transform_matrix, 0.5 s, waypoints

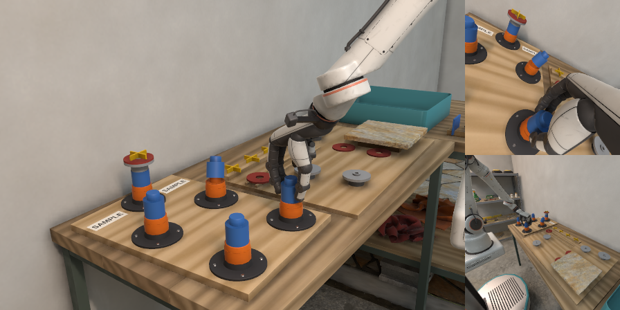R 527 143 918, 0 1 -100, 87 -50 0, 39, tips 21 34 177, 34 94 178, 9 96 178, -15 60 79, -31 59 72. Base. Camera 151 1050 1355, 47 -81 -34, -87 -49 -4
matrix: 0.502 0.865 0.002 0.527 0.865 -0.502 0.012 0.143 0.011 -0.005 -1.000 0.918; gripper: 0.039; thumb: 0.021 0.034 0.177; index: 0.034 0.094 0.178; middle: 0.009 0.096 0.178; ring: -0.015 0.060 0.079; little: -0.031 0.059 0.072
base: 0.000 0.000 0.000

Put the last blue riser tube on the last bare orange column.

matrix: 0.509 0.861 0.001 0.529 0.861 -0.509 0.001 0.127 0.001 0.001 -1.000 0.965; gripper: 0.052; thumb: 0.021 0.027 0.177; index: 0.034 0.105 0.178; middle: 0.009 0.104 0.178; ring: -0.015 0.059 0.081; little: -0.031 0.058 0.074
